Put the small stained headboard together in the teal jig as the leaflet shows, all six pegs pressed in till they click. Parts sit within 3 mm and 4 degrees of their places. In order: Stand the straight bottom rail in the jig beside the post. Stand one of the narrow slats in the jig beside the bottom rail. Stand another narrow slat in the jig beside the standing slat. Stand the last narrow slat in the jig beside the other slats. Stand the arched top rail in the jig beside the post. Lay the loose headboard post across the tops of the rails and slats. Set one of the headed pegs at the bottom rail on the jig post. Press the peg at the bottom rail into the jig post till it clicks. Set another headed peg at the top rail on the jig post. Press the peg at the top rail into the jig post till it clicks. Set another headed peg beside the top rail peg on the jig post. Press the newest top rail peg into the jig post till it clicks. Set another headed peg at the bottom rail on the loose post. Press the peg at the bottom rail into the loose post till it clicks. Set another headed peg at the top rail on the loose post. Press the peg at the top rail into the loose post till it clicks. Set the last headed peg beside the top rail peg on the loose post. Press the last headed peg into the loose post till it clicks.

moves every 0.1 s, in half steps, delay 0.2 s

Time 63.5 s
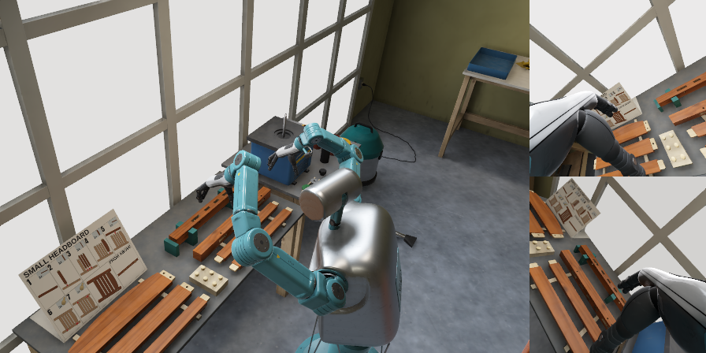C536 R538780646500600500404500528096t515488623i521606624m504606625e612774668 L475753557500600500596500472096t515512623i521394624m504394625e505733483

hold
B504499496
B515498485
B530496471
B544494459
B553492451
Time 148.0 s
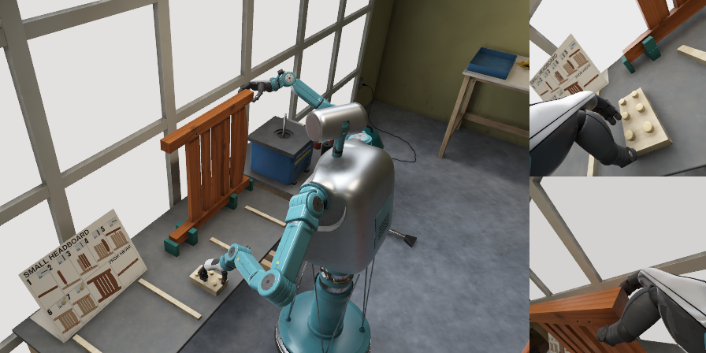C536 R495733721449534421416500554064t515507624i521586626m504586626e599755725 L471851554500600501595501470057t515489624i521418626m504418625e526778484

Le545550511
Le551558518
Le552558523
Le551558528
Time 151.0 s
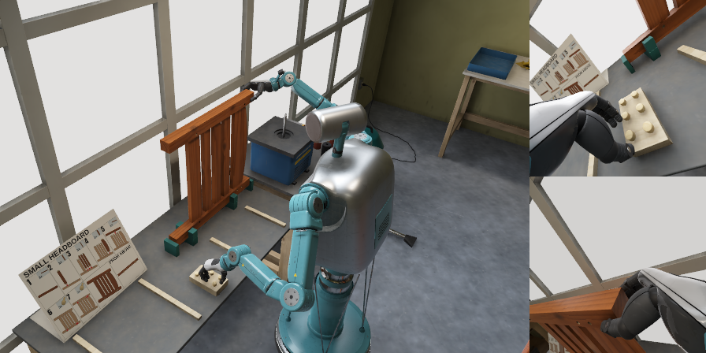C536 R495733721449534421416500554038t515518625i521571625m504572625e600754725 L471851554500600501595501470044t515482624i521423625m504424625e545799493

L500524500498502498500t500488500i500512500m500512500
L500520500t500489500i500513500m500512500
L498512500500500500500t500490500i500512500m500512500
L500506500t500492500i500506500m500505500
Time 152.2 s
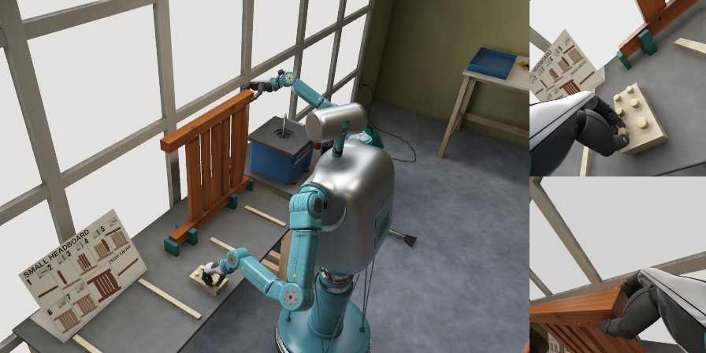C536 R495733721449534421416500554038t515518625i521571625m504572625e600754725 L471857554501600500595499469008t515466623i519440626m504444623e545801495

Lt503478491i500520492m500505498
L500490500t503480492i499518493
L500472500t504481493i497517493m500504499
L500456500t504482494i497516494m500503499
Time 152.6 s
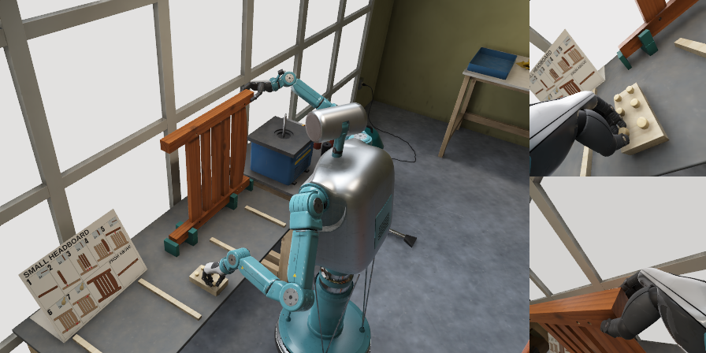C536 R495733721449534421416500554038t515518625i521571625m504572625e600754725 L471856554501600500595499469008t514466623i523441626m504444624e545801494

L500446500t504483494
L500442502498502500500i499516494m501502499
L499438506497504503500t503484494
L495446513491510506500t503484495i498515494
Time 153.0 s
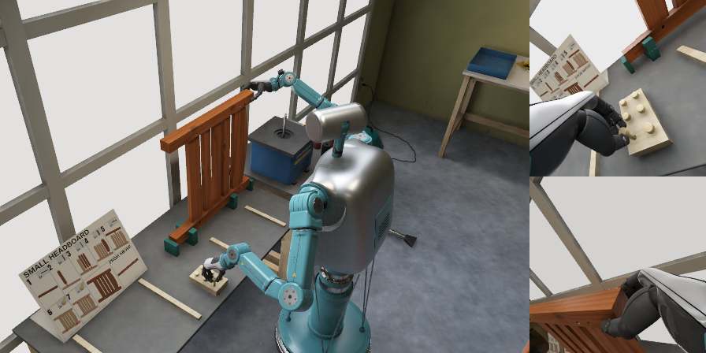C536 R495733721449534421416500554038t515518625i521571625m504572625e600754725 L471847554500600500595500469008t515466623i522441626m504445624e542797492

L491466524486520513500m500502499
L491486533483526516500
L491496535481528518500
L491498535480528519500
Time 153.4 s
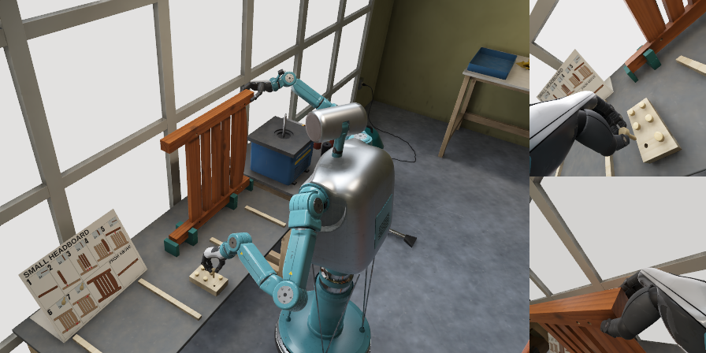C536 R495733721449534421416500554038t515518625i521571625m504572625e600754725 L470838558493599493591503459009t515466624i522441626m504445624e536795491

L495502534480528519500
L497504533481528518500
L501504533481528518500
L503504534481528518500t504484494
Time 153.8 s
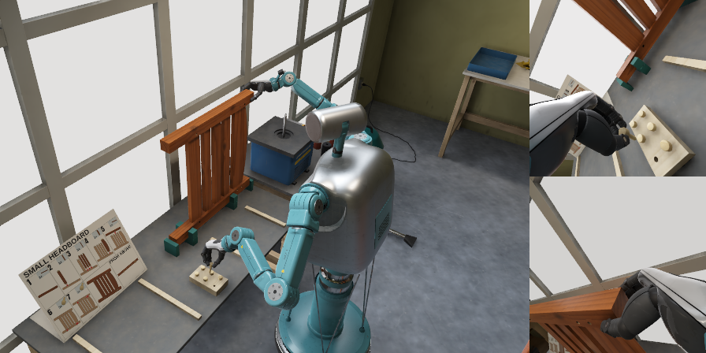C536 R495733721449534421416500554038t515518625i521571625m504572625e600754725 L468838564477596481580507441009t515466624i522441626m504445624e530796494

L505504534482528520500
L505504532482528520500
L507504531481528518500t504482494i498517493
L507504531481528518500
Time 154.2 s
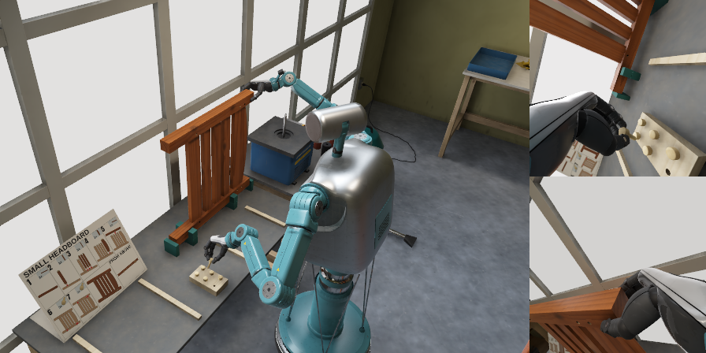C536 R495733721449534421416500554038t515518625i521571625m504572625e600754725 L468838571460588475565508425008t515466624i522441626m504445624e527798497

L507504531481528518500t504481493i498518493
L509502531481528518500
L509502531481528518500
L509504531481528518500t504482494i497517493
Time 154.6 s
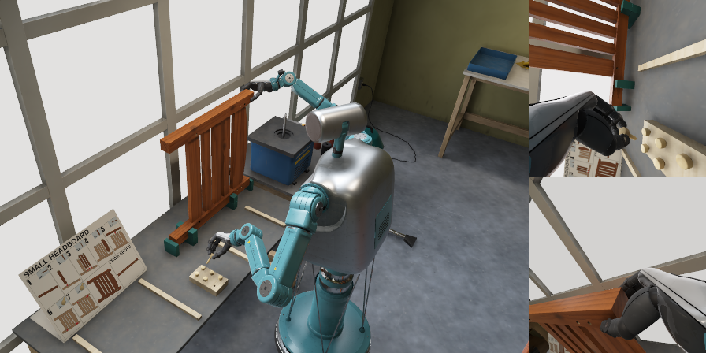C536 R495733721449534421416500554038t515518625i521571625m504572625e600754725 L469838577443577473548505412008t515466624i523441626m504445624e525800499

L507504531480526521500
L506504529480526521500
L507504531481528518500t504483494i498517493
L507506531481528518500
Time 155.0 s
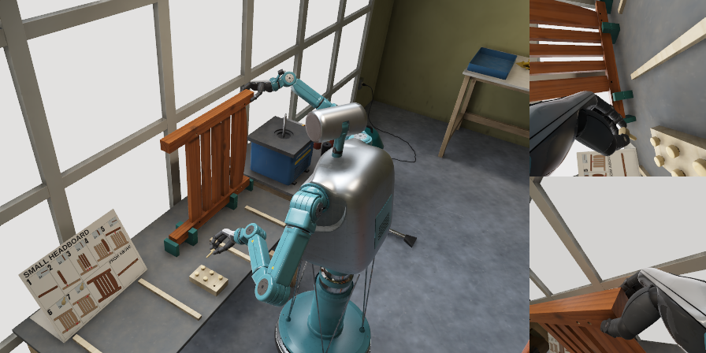C536 R495733721449534421416500554038t515518625i521571625m504572625e600754725 L470838584427564475530497405008t515466624i522441626m504445624e524802502

L506506529481528518500
L504508530481528518500t504484494i498516493
L504508530480528521500
L505510532480526521500
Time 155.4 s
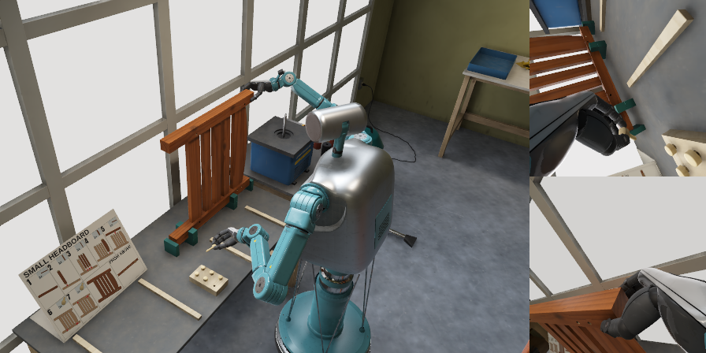C536 R495733721449534421416500554038t515518625i521571625m504572625e600754725 L471839591415551484511486402008t515466624i522441626m504445624e522803504

L502510530481528518500t504482494i498517493
L500510531481528518500t504481493i497518492
L500512531481528518500t505480493i497519492m500502499
L499512533481528518500
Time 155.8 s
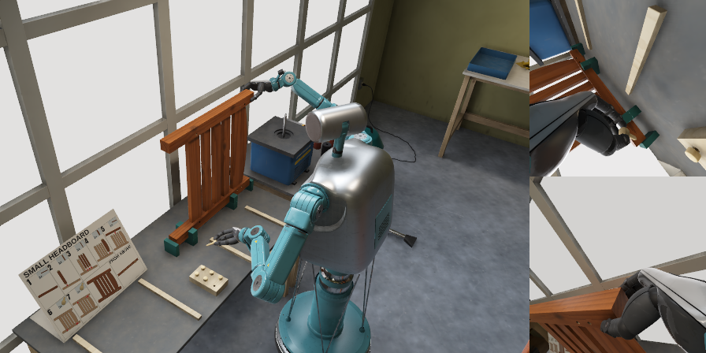C536 R495733721449534421416500554038t515518625i521571625m504572625e600754725 L471840598407536495494472404008t516466624i523441626m504445624e520804507

L499514531481528518500
L499516531480526521500t502479492
L497516531480526521500
L497514531481528518500t500480493
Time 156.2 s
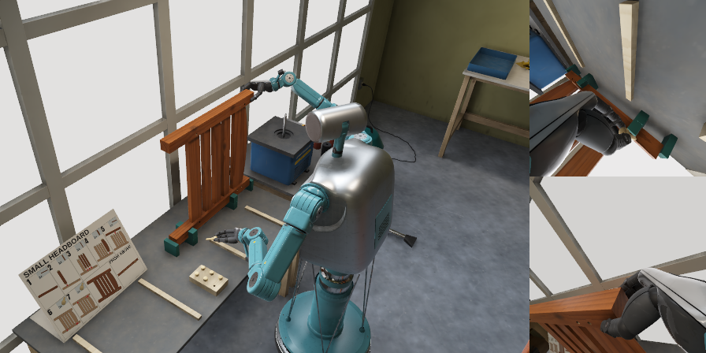C536 R495733721449534421416500554038t515518625i521571625m504572625e600754725 L471843605403523510481458411009t519466624i519440626m504446623e516804510

L497516531481528518500
L495518532480528519500
L495518534481528518500
L493516532481528518500t500479492
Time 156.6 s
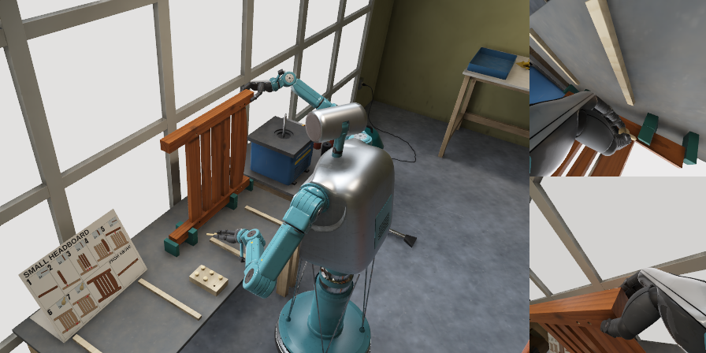C536 R495733721449534421416500554038t515518625i521571625m504572625e600754725 L470846612404511527472442423009t518467624i519440626m504445623e512804514

L493516532481528518500
L491516533481526518500
L487516534483524518500t499481493i501518493m500501500
L480512531486518513500
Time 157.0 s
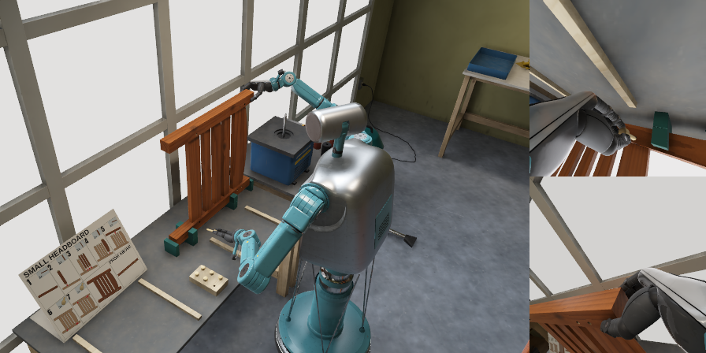C536 R495733721449534421416500554038t515518625i521571625m504572625e600754725 L469849620411503545467428439009t517466624i519440626m504445624e507803519

L473506526493510506500
L477502517
L490500508t503483494
L498500502498500500500
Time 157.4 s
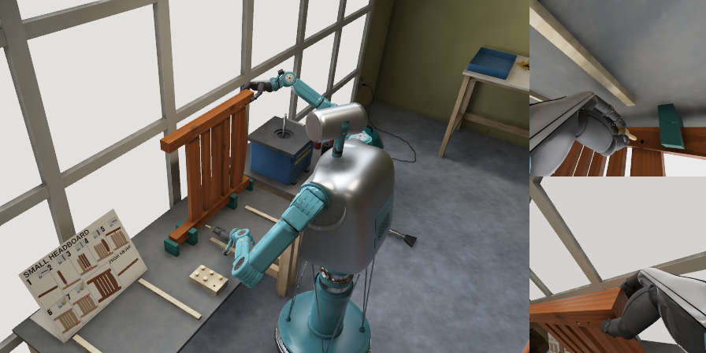C536 R495733721449534421416500554038t515518625i521571625m504572625e600754725 L464851626416500554467421448009t513466624i521441626m504444625e503802524

hold
Lt504484494i498516493
Lt504484495
L496500501
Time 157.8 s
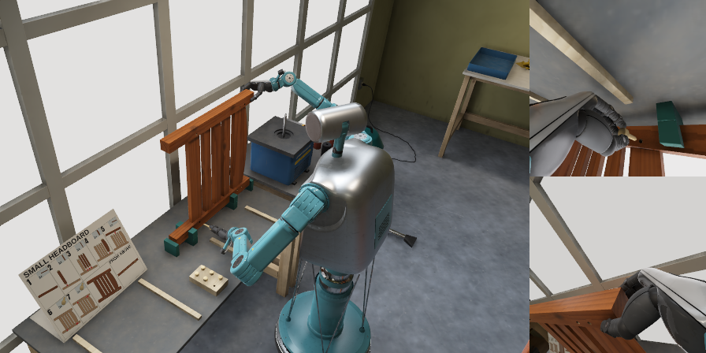C536 R495733721449534421416500554038t515518625i521571625m504572625e600754725 L464851627416500554467421449009t513466624i521441626m504443625e503802525

L497500503t504481493i500517493
L497500503m501503499
Lt503480493i500517493
Lt503480493i499518493
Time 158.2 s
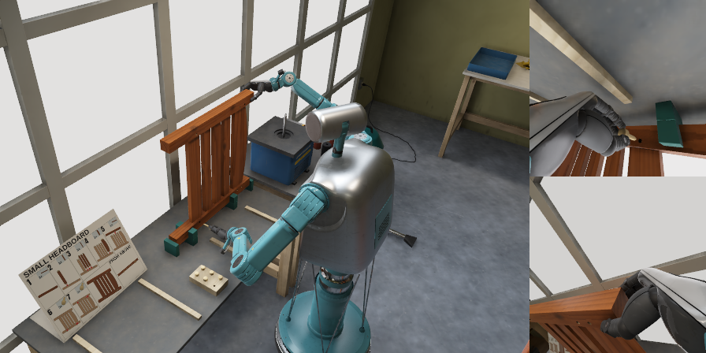C536 R495733721449534421416500554038t515518625i521571625m504572625e600754725 L463851627416500554467421449009t514467624i521441625m504444624e502802525

hold
hold
L493502504502504500500
L486502509502506500500t505481493i497516493
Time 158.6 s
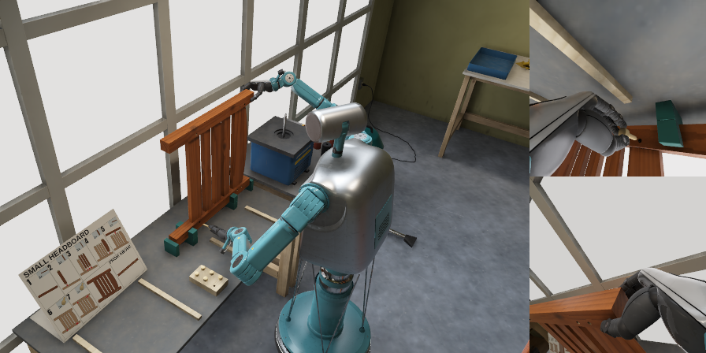C536 R495733721449534421416500554038t515518625i521571625m504572625e600754725 L463851627416500554467421449009t514467624i523442625m505444625e502802525

L482502510t506482494
L484502512
L486500509
L488500509t505482494m500502499
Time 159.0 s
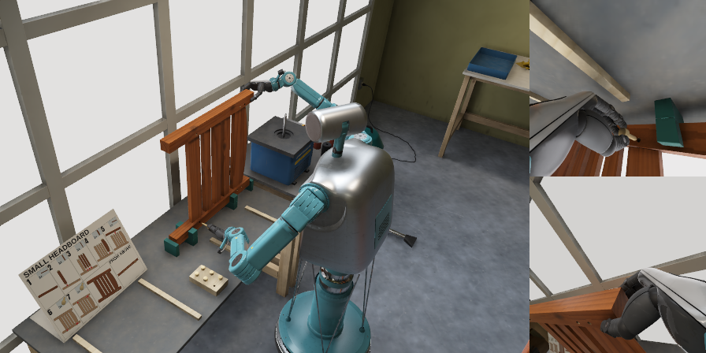C536 R495733721449534421416500554038t515518625i521571625m504572625e600754725 L460851629417500556465421449009t514467624i522442626m505444625e501801527

L489500506t504483494i498515494
L491500506
Rm501484494 L495500505t504483494
hold
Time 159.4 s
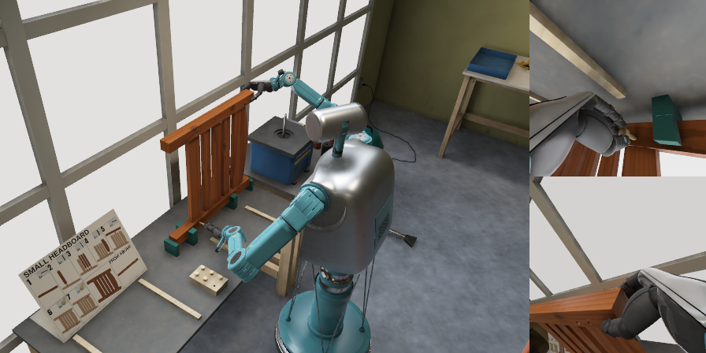C536 R495733721449534421416500554038t515518625i521571625m504572625e600754725 L458851630417500556465422449009t515467624i522442626m504445624e500801529

hold
hold
L495500503
L489500506
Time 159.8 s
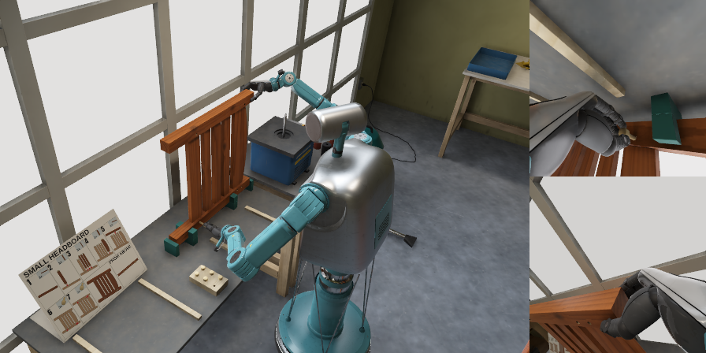C536 R495733721449534421416500554038t516518625i521571625m505572625e600754725 L457851631417500556465421449009t515467624i522442626m504445624e500801529

L486500509
L486500509
L484500510t505482494i498517493
L483500508t505478492i498519492m500503498
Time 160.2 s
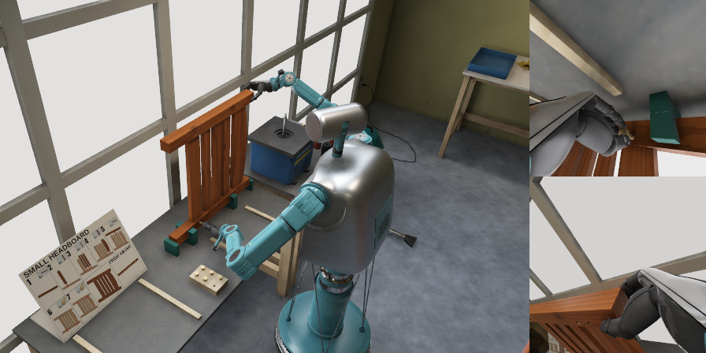C536 R495733721449534421416500554038t516518625i521571625m505572625e600754725 L455851632417500556465422449009t515467624i522442626m504445624e499801531

L489500506t505475490i498521491m500504498
Lt505474489i499522490m500504498
Lt505473489
Lt504472488i503522490
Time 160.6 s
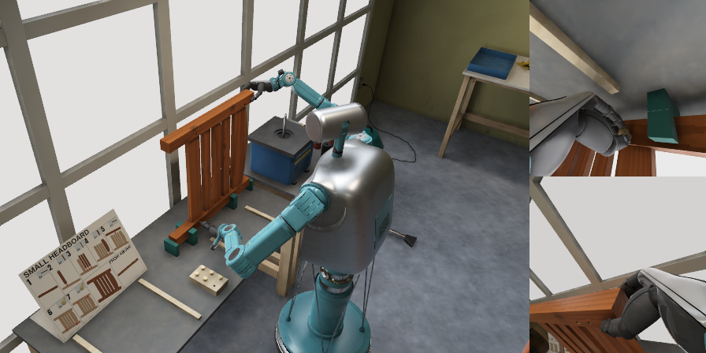C536 R495733721449534421416500554038t516518625i521571625m505571625e600754725 L454851633417500556465421449009t517467624i517441625m504445624e498801532

Lt501472488
Lt500485495i503512496m500502499
L496498501t499501500i499501500m499500500
L498498500t499502500i499500500m500499500
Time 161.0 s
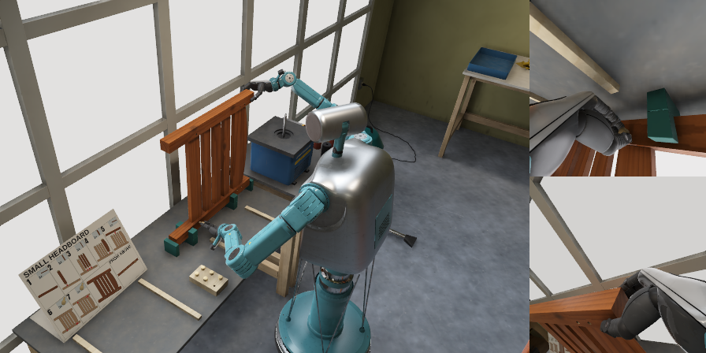C536 R495733721449534421416500554038t516518625i521571625m505571625e600754725 L454851633417500556465421449008t519466624i518440626m504446623e498801532

L502498498t499502500i499499500m500498500
L505500495t500502500i499499499m500497500
L510500492t500502500i499498499m500497500
L514500491t498506500i500494499m500490501
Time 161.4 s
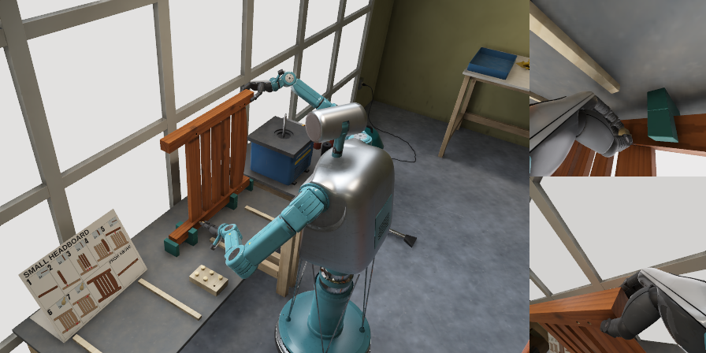C536 R495733721449534421416500554038t516518625i521571625m505571625e600754725 L454851633417500556465421449014t519470624i516438626m503444624e499801531

L518500490t497504500i503494500
L516502488t497502500i503496500
L512502489500502500500i504499501m501497501
L507502492i503501500
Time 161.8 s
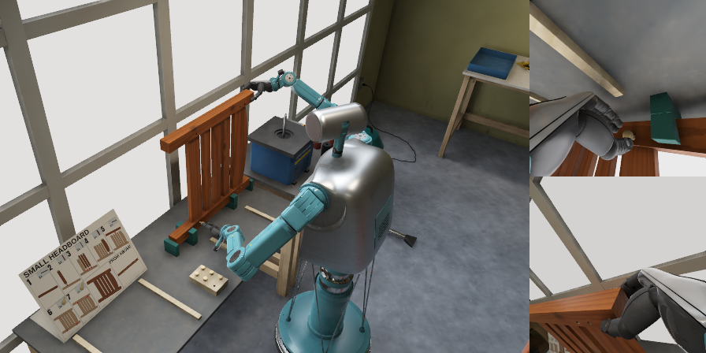C536 R495733721449534421416500554038t516518625i521571625m505571625e600754725 L458851631417500556465421449025t516474624i518433625m503434625e500801529

Li502501500
L500500498
hold
L500500500
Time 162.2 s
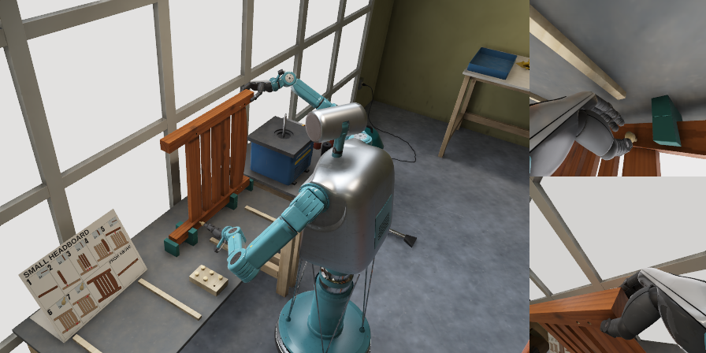C536 R495733721449534421416500554038t516518625i521571625m505571625e600754725 L458851630418500557465421449025t516474624i521433625m504433625e500801528

Lt499499500i500503500m500503500
L498500502t499496500i500505500m500505500
Li500505500m500505500
L497500503i500505500m500505500
L497500503t500497500i500505500m500505500
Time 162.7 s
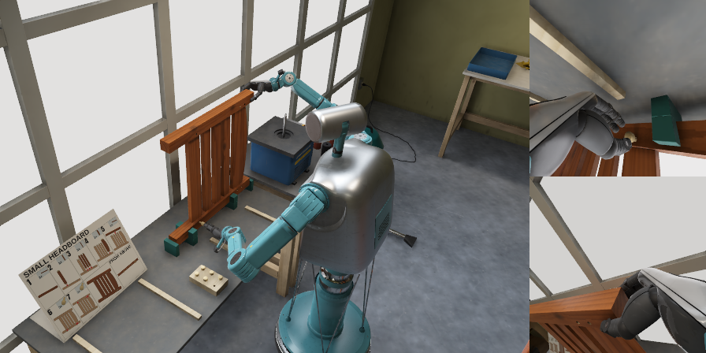C536 R495733721449534421416500554038t516518625i521571625m505571625e600754725 L458851630418500557465421449018t515471624i521438625m504438625e500801528

L497500503t500497501i500505500m500505500
L497502503t500497501i500505500m500505500
L491502506t500496500i500505500m500505500
L486500509t500494500i500506500m500505500
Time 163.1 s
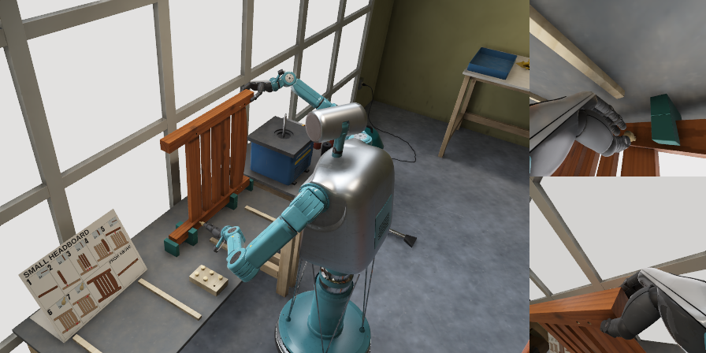C536 R495733721449534421416500554038t516518625i521571625m505571625e600754725 L457851630418500557465421449009t515468625i521443626m504443625e500801528

L482500512t500494500m500505500
L480498512t500494500
L472496512t500493500
L468496513t500490497i500506498m500501500
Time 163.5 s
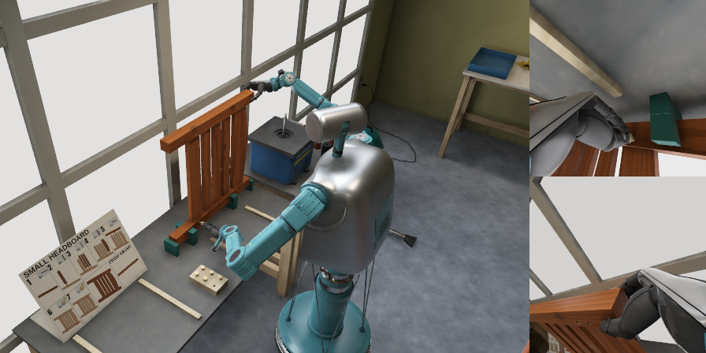C536 R495733721449534421416500554038t516518625i521571625m505572625e600754725 L456852632418500558464422449000t515463625i521449626m504450624e499801530

L476498511500498500500t502477490i499514494m500507497
Lt504466481i497524488m501511494
R498502500 L488498503t504463479i496525487m501511494
Li495524487
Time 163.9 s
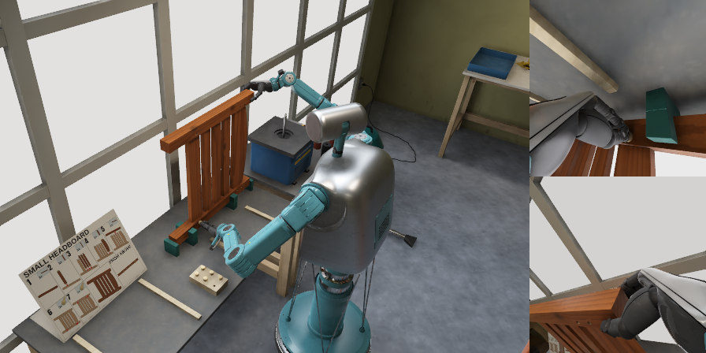C536 R495733721449534421416500554038t516518625i521571625m505571625e600754725 L453851634418500557464422449000t516460624i523451625m505455623e498800532

hold
L502496498t505470485i497518491m500503498
L517496486t503490495i499500499m500490501
L535496472503496497500t501516501i500480502m498472505
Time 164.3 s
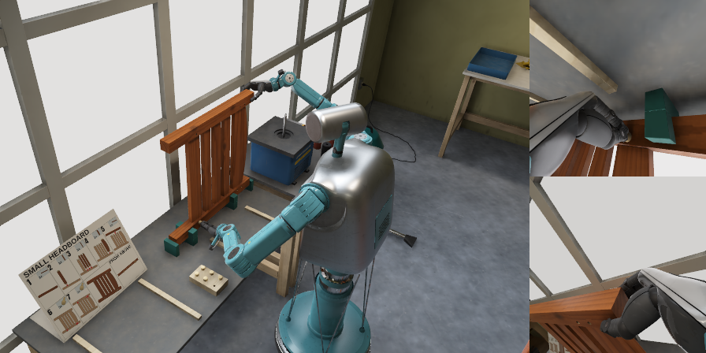C536 R495733721449534421416500554038t516518625i521571625m505571625e600754725 L453851633418500557465421449000t514456623i521452625m504455622e498800532

L542492460508488490500t501525502i501476500m499471503
L538490459513480483500t500526502i501481500m500480501
L524488462516474478500t500515500i499487499m501491499
L513488466518472478500
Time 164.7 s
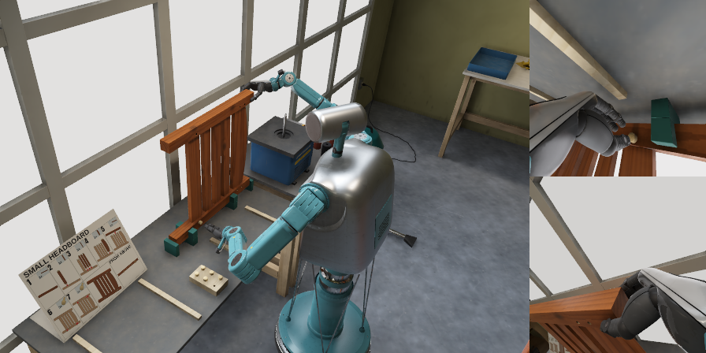C536 R495733721449534421416500554038t516518625i521571625m505571625e600754725 L460850626414503550464427443033t515476625i522430626m503427626e503802524

L510488469518472478500e520504477
L512490469518472478500t500501500i500499500
L512490469518472478500
L510492469518472478500
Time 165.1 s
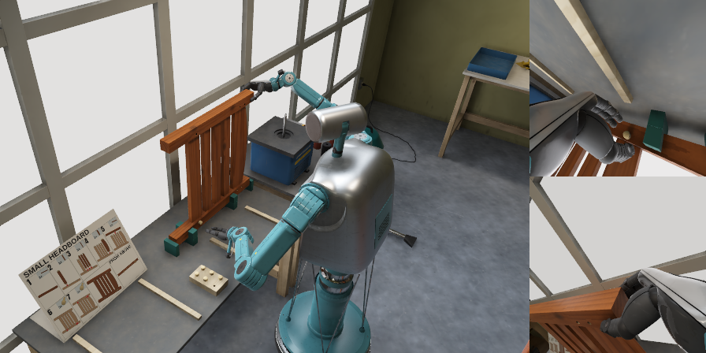C536 R495733721449534421416500554038t516518625i521571625m505571625e600754725 L463848618407513533466441427044t515482624i521424625m504423625e507803519

L508492470518472478500
L508492470516472478500
L510492469516472478500
L510494469518472478500
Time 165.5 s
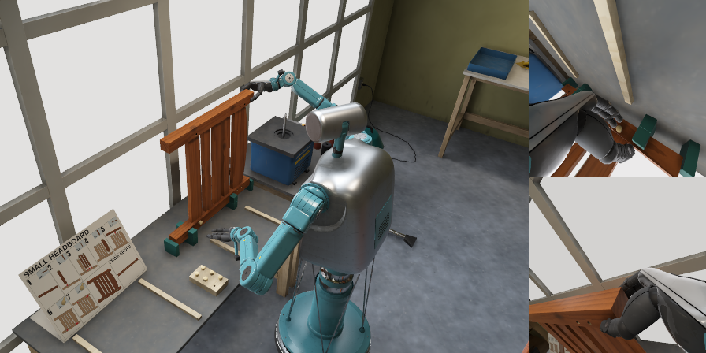C536 R495733721449534421416500554038t516518625i521571625m505571625e600754725 L465847611405526516473456414044t515483624i521424625m504423625e512804515

L508494470518472478500
L508494470518472478500
L508494470517472476500
L507496468517472476500
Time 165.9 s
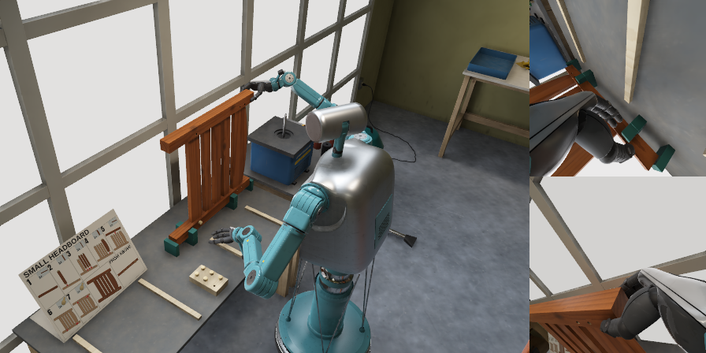C536 R495733721449534421416500554038t516518625i521571625m505571625e600754725 L467846604409540501486471405044t515483624i521424625m504423625e516805511

L505496468518474478500
L506496470518474478500
L506494470516472478500
L505496468516472478500
